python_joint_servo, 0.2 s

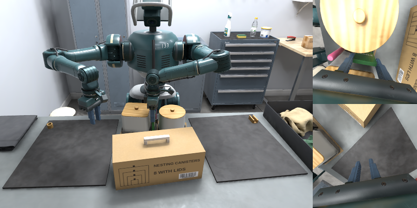R joints 96 54 -93 102 -86 92 -12, 460 -260 173, -1 0 -100, 86 -50 0, 25. L joints 98 14 -105 112 -87 75 -1, 335 -6 107, 0 1 -100, 99 -15 0, 61. Torso joints 428. Base. Camera 1255 -32 696, -87 4 -49, 4 100 0
right.servo_j([1.677, 0.947, -1.621, 1.786, -1.500, 1.601, -0.204])
right.gripper.move(0.025)
left.servo_j([1.713, 0.236, -1.831, 1.963, -1.526, 1.315, -0.020])
left.gripper.move(0.061)
torso.move(0.428)
base.move(0.000, 0.000, 0.000)

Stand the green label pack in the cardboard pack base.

left.servo_j([1.689, 0.230, -1.852, 1.956, -1.556, 1.298, -0.016])
left.gripper.move(0.056)
